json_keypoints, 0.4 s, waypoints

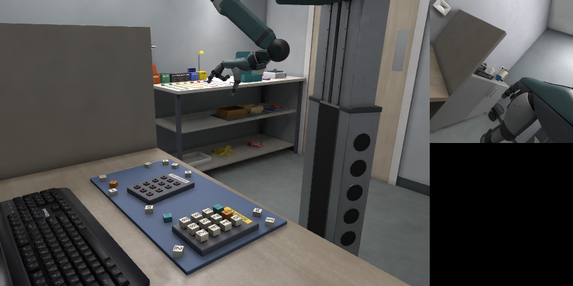R 312 -133 208, 42 -22 -88, 74 -49 47, 58, tips 15 -3 124, 15 96 125, 6 44 74. Camera 586 1008 365, -21 -93 -30, -98 22 0
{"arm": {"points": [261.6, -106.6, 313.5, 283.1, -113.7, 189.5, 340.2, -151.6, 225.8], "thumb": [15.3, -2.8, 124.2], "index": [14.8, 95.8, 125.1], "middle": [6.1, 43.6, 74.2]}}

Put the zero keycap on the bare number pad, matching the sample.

{"arm": {"points": [316.5, -51.7, 325.4, 339.7, -54.4, 205.2, 383.0, -67.0, 223.7], "thumb": [15.3, 18.1, 124.5], "index": [15.1, 75.9, 125.5], "middle": [6.1, 43.6, 74.0]}}
